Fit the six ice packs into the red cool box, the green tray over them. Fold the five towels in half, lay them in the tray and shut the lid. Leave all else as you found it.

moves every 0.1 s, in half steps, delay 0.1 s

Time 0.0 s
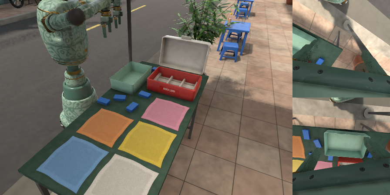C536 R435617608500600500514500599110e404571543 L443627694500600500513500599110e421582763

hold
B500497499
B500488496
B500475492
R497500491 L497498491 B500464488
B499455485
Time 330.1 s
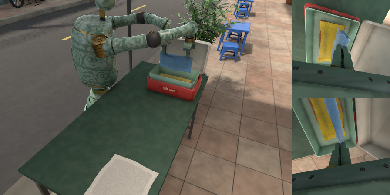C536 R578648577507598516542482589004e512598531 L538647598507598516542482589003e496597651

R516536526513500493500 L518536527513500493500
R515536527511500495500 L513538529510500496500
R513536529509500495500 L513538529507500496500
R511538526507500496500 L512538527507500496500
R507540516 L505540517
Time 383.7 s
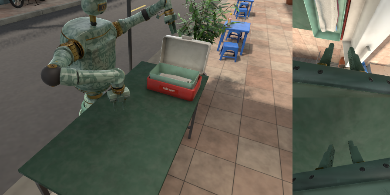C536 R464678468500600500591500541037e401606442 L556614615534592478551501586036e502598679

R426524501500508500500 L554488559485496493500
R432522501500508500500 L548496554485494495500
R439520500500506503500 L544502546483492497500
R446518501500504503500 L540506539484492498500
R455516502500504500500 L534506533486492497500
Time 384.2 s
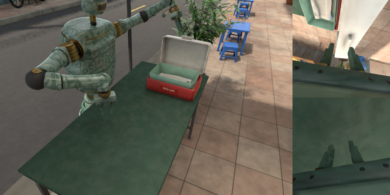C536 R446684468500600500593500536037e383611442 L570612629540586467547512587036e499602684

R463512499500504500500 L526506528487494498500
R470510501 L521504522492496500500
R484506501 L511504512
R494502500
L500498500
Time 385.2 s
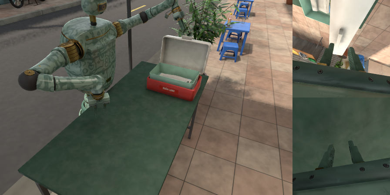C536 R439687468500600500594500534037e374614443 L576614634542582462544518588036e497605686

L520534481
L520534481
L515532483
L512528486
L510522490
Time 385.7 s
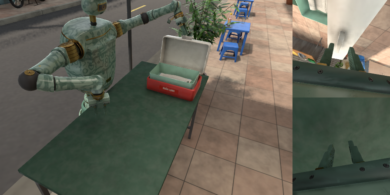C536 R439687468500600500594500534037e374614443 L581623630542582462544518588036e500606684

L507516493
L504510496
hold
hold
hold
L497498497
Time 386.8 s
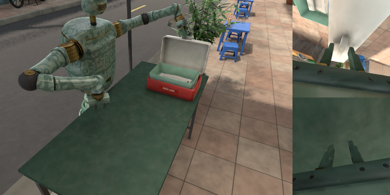C536 R439687468500600500594500534037e374614443 L581626627542582462544517588036e500607683

hold
hold
L499498496503500500493
L495496491504500499500
L491494484507500496493
L488492481509498495500
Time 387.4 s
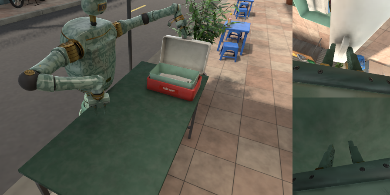C536 R439687468500600500594500534037e374614443 L581626625543583464544516588029e501607683

L487490474511500495493
L484490468511500495500
L483492467513500493500e509486489
L483494467513500493500e510486488
L483494467513500493500e512488486
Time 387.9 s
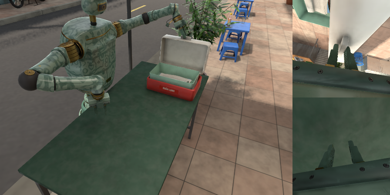C536 R439687468500600500594500534037e374613443 L577624619547584472544504589016e502605681

L483496467513500493500e515492483
L484496466513500493500e515490481
Re499500499 L484496466513500493500e513486479
L483498467513500493500
L483500467514502495500
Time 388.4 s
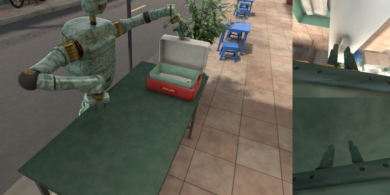C536 R439687468500600500594500534037e374613443 L573623611553583483544490589016e506602676

L483500467514502495500
L484500468513500493500
L483502467513500493500
L484504466513500493500
L485504467511500495500
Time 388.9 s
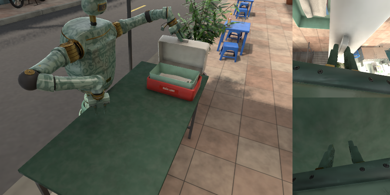C536 R439687468500600500594500534037e374613443 L569623602557582494543476587016e510599670

L487504471511500495500
L487504474510500493500
L486506477509500495500
L489504480507500496500
L492504486506502497500
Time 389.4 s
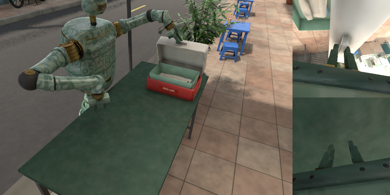C536 R439687468500600500594500534037e374613443 L565625595562578502541465584016e513596662

L495502491
hold
hold
hold
L496502496503500500500
L493504487506500497500
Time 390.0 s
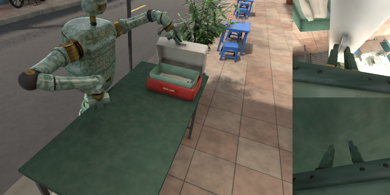C536 R439687468500600500594500534037e374613443 L564625592563578504542462583016e514595660

L489508480509500495500
L488510476511500495500
L484512471511500495500
L484512468513500493500
L484514468514500492500
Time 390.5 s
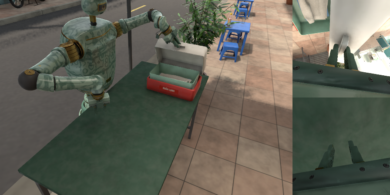C536 R439687468500600500594500534037e374613443 L561628586567574511540453579016e516593654

L484516468514500492500
L484518468513500493500
L484518468514500495500
L485520470516500493500
L484522471514500492500
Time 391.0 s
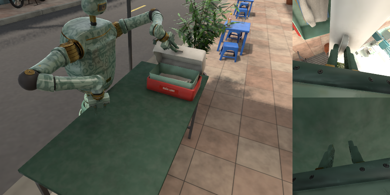C536 R439687468500600500594500534037e374613443 L557633578571567521536440571016e518589640

L484522471513500493500
L485522473513500493500
L485524473514500492500
L485526473514500492500
L487526474514500495500
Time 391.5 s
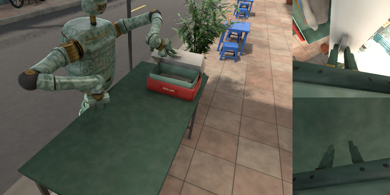C536 R439687468500600500594500534037e374613443 L553639571576558530531428562016e519587625

L488526476514500495500
L486528477514500492500
L486530477514500492500
L488530478513500493500
L489530480513500493500
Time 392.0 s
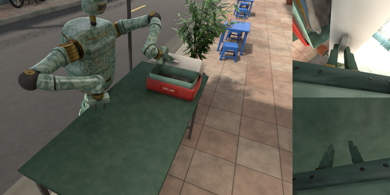C536 R439687468500600500594500534037e374613443 L550647564579548537525418552016e517588610

L489530480516502493500
L491530481516502493500
L489532483513500493500e489528453
L489534483513500493500e488532456
L491536484516500493500
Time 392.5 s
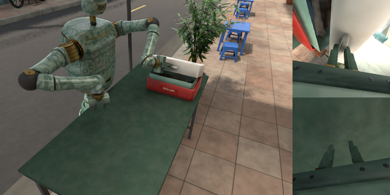C536 R439687468500600500594500534037e374613443 L547656559582538543520411540016e514593596

L492534486514500492500
L493534487513500493500
L492534488513500493500
L493530490513500493500
L495528491511502495500
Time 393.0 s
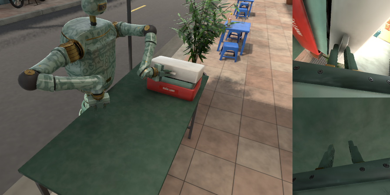C536 R439687468500600500594500534037e374613443 L545665555584526547514405528016e509602584

L496524493510502496500
L496520496507500496500
L497516497506500497500
L497512497504500499500
hold
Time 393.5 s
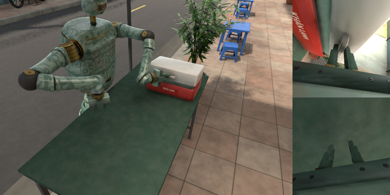C536 R439687468500600500594500534037e374613443 L545671554585519549510403520016e506609579

hold
hold
L500502500501500499500
L499508499504500499500
L499510499504500499500
L499510499504500496500
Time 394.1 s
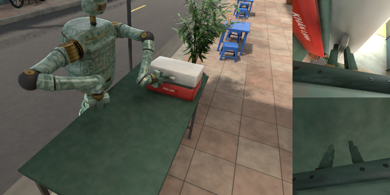C536 R439687468500600500594500534037e374613443 L545672553585518549510402519016e505611577

L497512500504500496500e496522496
L499514499506500497500
L499514499
L499512499504500499500
L497510500504500499500
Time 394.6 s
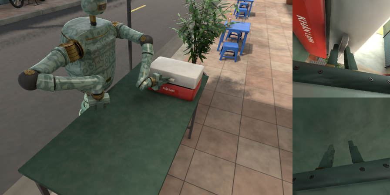C536 R439687468500600500594500534037e374613443 L544676553586513550507401514016e503616576

L497508500504500499500
L499506499503500497500
L500506500503500497500
hold
hold
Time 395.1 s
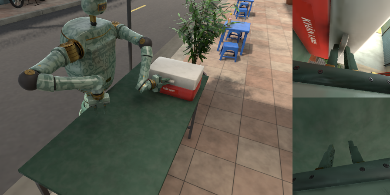C536 R439687468500600500594500534037e374613443 L544678552586510551505401511016e502620574

hold
L499500499
L499502499501500499500
L499506501
L499506501503500500500
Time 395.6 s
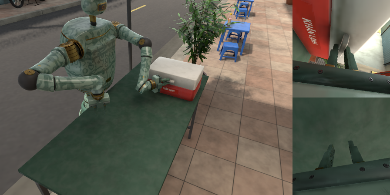C536 R439687468500600500594500534037e374613443 L544678552586509550504401510016e501620574

L499508501
L499510501
L499510501500500500500
hold
hold
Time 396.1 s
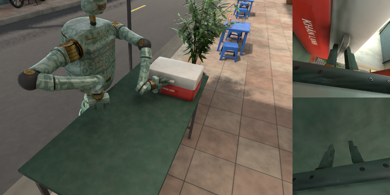C536 R438687468500600500594500534037e374613443 L544679552586506550503400508018e501622574

hold
L496502498494500506540
L490496495490500507540
L478492488488500508535
L462492481486500508500
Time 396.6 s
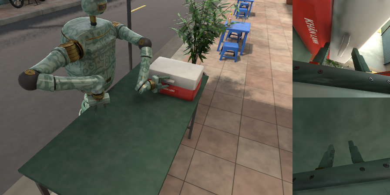C536 R439687468500600500594500534037e374613443 L543679551586511550506401512059e501620573

L447494473484500509500
L439492470483502514500
L435486481482502522500e500456500
L438480495482502528500e514450515
L443476504484504529500e521450525
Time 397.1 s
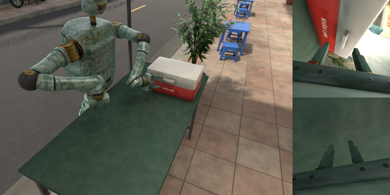C536 R439687468500600500594500534037e374613443 L528676545584530546520405526059e498611571

L446476510486504529500e523456530
L449476513488504531500
L450476514488504531500
L450476517488504531500
L450478520488504531500
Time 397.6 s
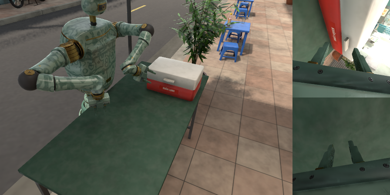C536 R439687468500600500594500534037e374613443 L514670548573557537546419536059e504599579

L451480521488504531500
L456480523488504531500e530494549
L455480526488504531500e532502555
L457482530488504531500e531498559
L458482531488504531500e528502559
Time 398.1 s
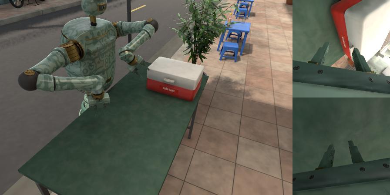C536 R439687468500600500594500534037e374614443 L501664554555579525568440541059e512595592

L458484534488504531500e528508562
L459484536488504531500e527516563
L461484537489504532500
L461484537489504532500
L461484537488504531500
